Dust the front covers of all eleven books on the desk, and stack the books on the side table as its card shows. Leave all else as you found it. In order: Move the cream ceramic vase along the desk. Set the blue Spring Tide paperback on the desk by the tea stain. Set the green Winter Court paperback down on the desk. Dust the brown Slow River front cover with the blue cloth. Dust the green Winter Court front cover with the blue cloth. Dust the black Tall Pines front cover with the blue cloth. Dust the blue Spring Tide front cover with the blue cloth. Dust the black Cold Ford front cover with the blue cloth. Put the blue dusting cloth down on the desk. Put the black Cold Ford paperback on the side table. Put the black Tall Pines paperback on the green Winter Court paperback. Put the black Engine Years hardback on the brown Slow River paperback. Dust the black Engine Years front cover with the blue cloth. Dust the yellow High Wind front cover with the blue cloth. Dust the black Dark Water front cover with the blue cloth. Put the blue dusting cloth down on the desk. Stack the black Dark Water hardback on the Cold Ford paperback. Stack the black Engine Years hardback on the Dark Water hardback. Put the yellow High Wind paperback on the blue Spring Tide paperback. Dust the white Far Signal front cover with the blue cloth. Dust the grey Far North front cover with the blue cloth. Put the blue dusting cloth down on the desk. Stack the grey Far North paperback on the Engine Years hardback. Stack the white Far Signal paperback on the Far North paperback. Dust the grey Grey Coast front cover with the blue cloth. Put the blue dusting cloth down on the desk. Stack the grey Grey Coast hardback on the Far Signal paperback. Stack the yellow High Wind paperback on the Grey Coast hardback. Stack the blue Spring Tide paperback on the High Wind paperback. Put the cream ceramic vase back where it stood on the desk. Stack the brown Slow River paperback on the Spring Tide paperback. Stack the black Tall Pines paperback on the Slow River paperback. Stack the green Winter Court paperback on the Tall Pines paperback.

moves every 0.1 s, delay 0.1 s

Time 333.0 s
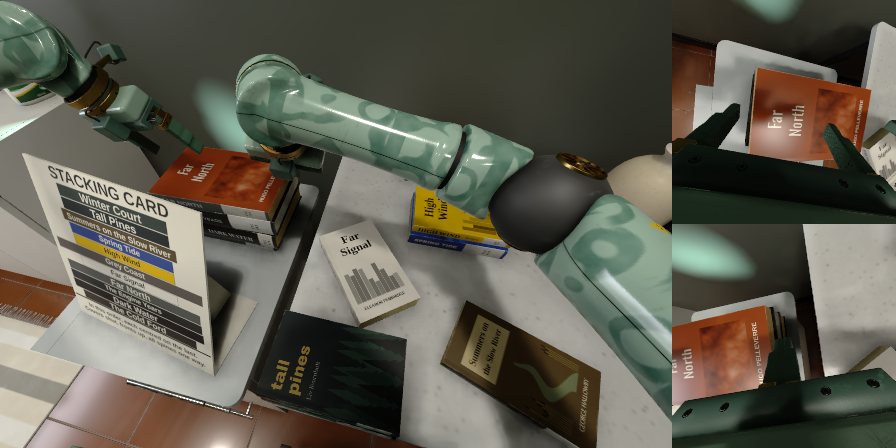C552 R485586349498588548598512483000e551547293 L427581361534590527592475468110e377529280 E509552

hold
R500499499
Le501491500
Le502485500
Le503482501
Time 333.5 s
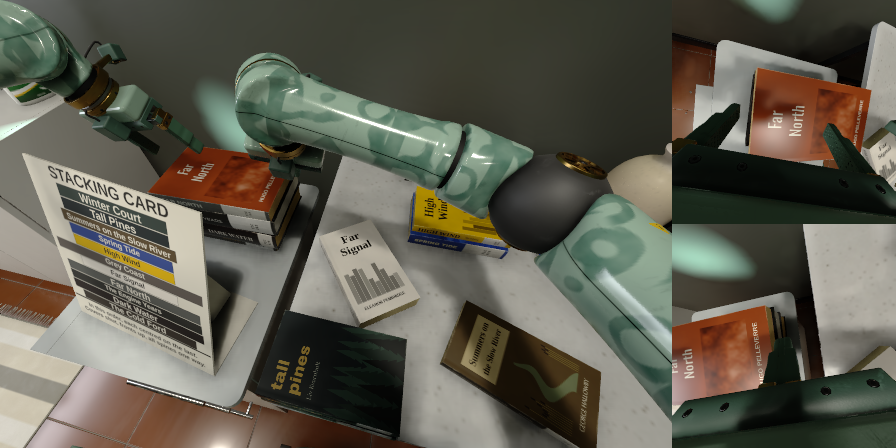C552 R484585349498588548598512483000e551547293 L427581360533590527592475469110e377528280 E509552

L501499499e503484501
Re500501500 Le504483501
Le506481501
Le506481500
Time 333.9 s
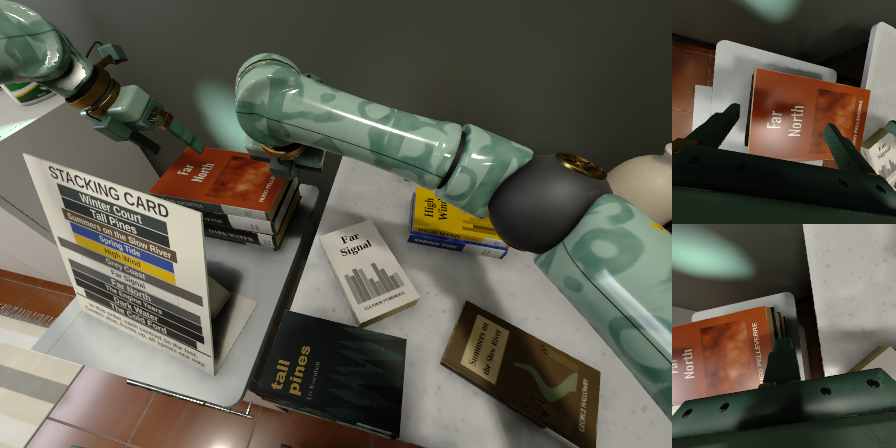C552 R484586349498588548598512483000e551547293 L427581361533590527592475468110e379521280 E509552

Le506484501
hold
hold
hold
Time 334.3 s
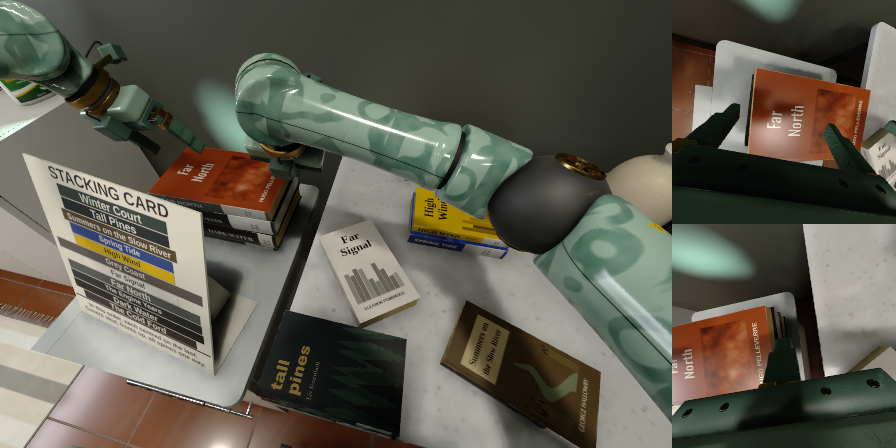C552 R484586349498588548598512483000e550547293 L427581361533590527592476469110e381515280 E509552

L500499500
hold
R503499498500501500500 L504499498500501500500
R508499494499502501500 L512499496500502500500
R518498489498505502500 L525498494500505500500e503506507
R528497483497508503500 L539496491499508500500e505510511
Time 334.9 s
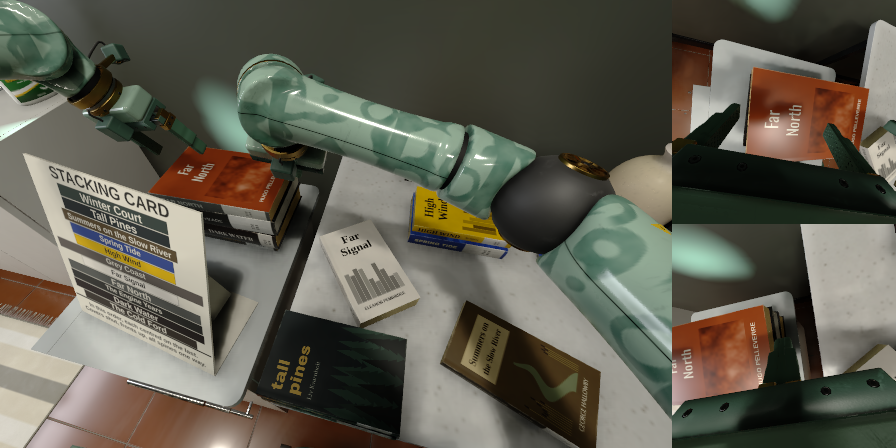C552 R486586348498588548597512482000e552548293 L429581360534590526591475467110e381514281 E509552

R534497480496509504500 L548496488498510501500e509509515
R537497478495510504500 L553495487499511501500e513506518
R539497476494510504500e541493498 L554495486499511500500e517504520
R539497476494510504500 L554495487498510500500
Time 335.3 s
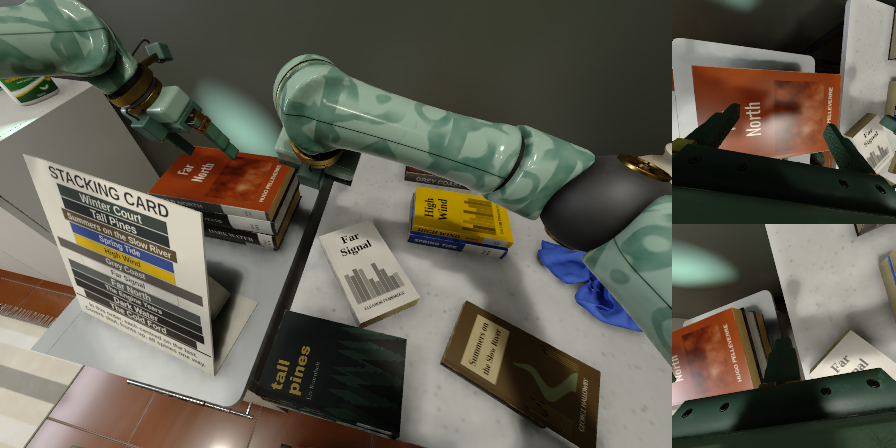C552 R498584341498590544594517469000e566548293 L448580356536591520586476456110e385518287 E509552

R539496477495511504500 L555495487498510500500
R538497476495511504500 L555495487499511500500
R537497477495510504500 L553495487499511500500
R537497477495510504500 L552496487498510500500
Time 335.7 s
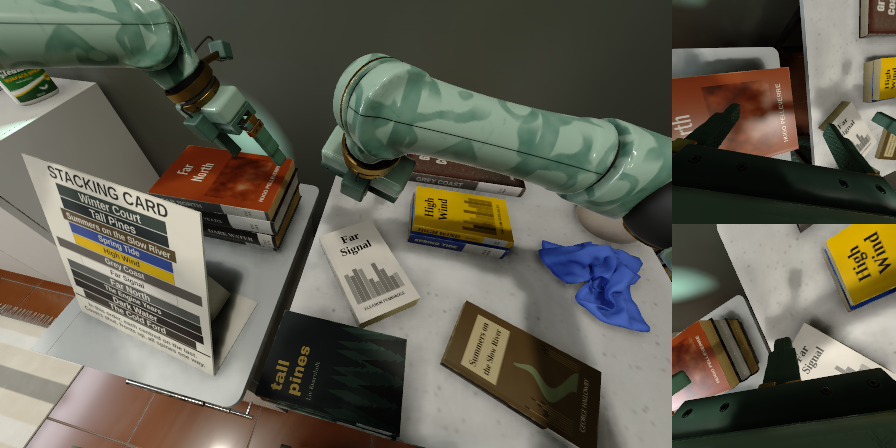C552 R514583331498592539587521455000e583544290 L471578350538592512579475444110e396516296 E509552

R532497481495509503500 L544497489499509500500e531493516
R522498486496507502500 L531497492500507500500
R512498492 L516497495500504499500
R504499496499501501500 L506499497
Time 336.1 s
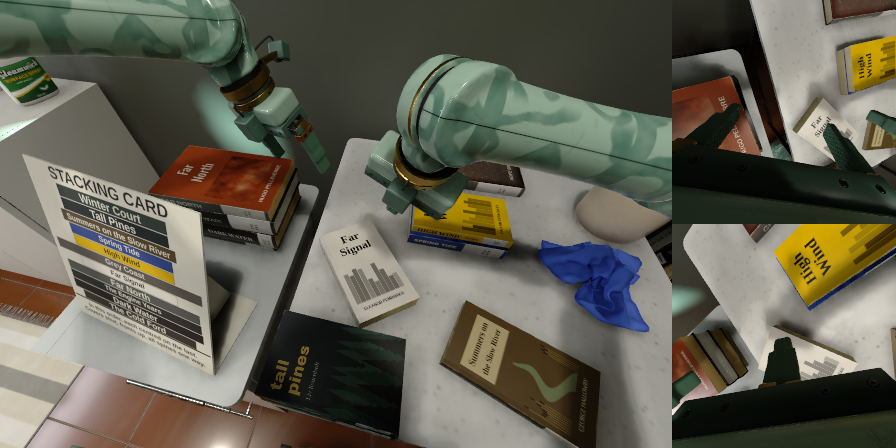C552 R527582323498594534579522443000e596542285 L489577345538592506571475434110e408513302 E509552

hold
hold
hold
L500499500
hold
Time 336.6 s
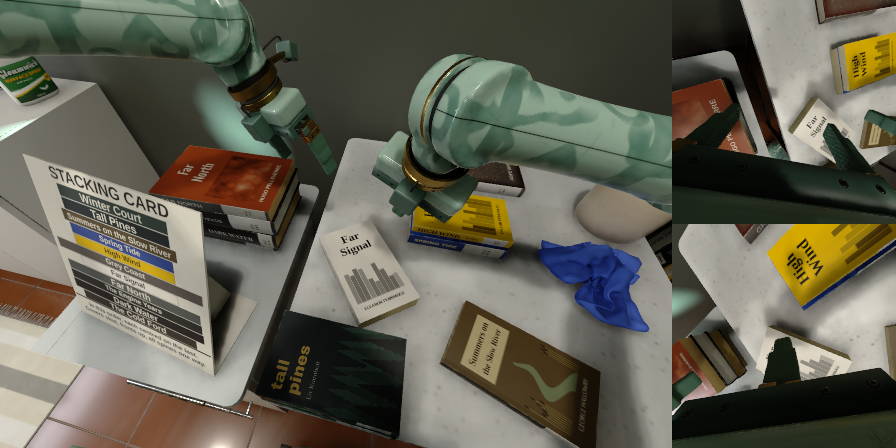C552 R528582322497594533579522442000e598541284 L491577345539592505570474433110e409513303 E509552

B497506499
B491516496
B484527494
R498498498 B480535492
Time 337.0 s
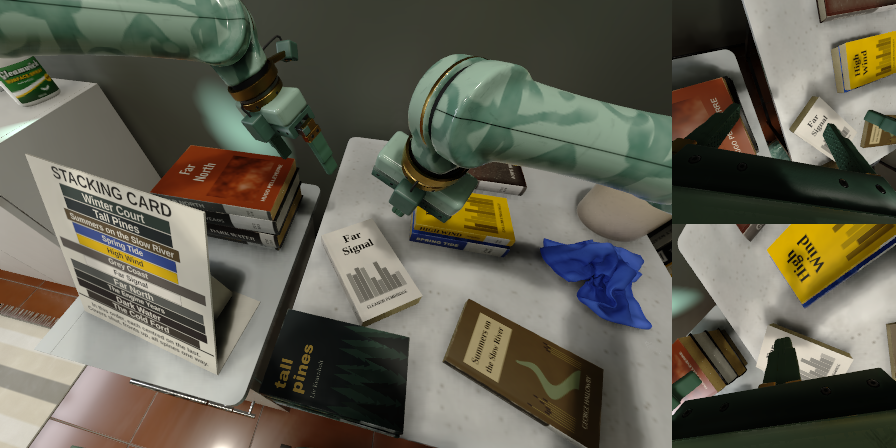C552 R528582322497594533579523442000e597541284 L491577345539592505570474434110e408513302 E509552

B478539491
B478539491
B480535492
B485527494
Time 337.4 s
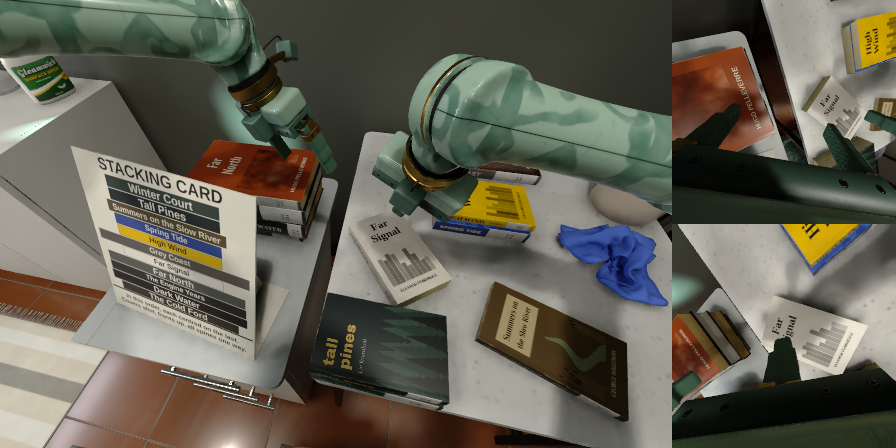C552 R528582322497594533579522442000e596541283 L491577345539592505570474434110e408513302 E509552

B491517497
B497510498
L501500500 B500515497
B501528494
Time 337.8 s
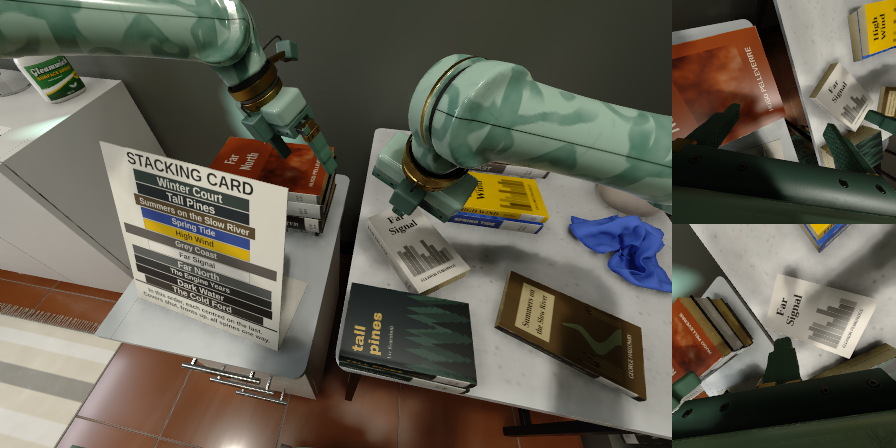C552 R528582322498594533579522442000e598541284 L491577345539592505570474433110e409513303 E509552

R497499499500500499500 B501541491
B501546490
B501543491
B501533493
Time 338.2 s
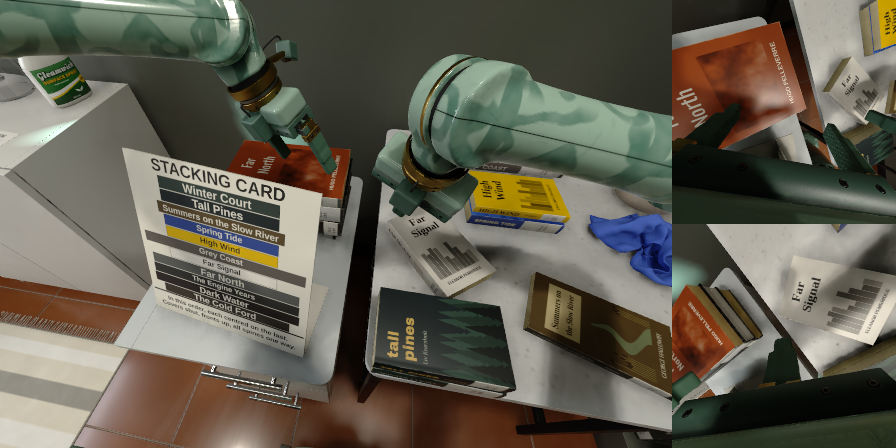C552 R528582322498594533579522442000e598541284 L491577345539592505570474434110e409513303 E509552

B501518496
hold
hold
hold
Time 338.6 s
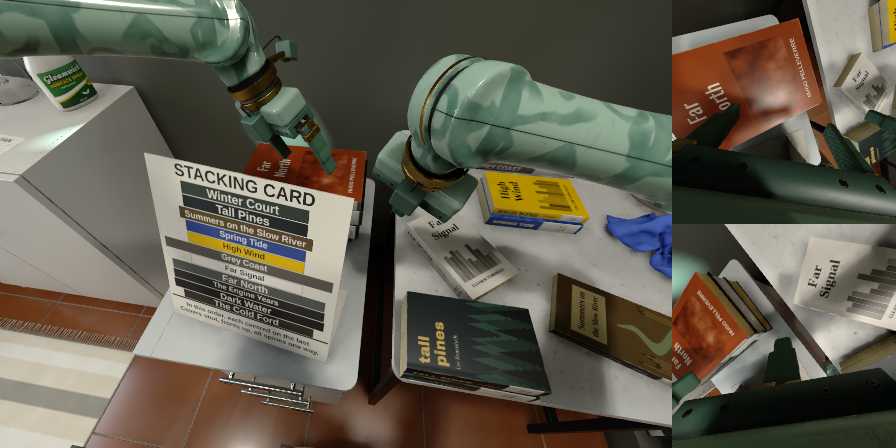C552 R528582322498594533579522442000e598541284 L491577345539592505570474434110e409513303 E509552

hold
hold
hold
hold
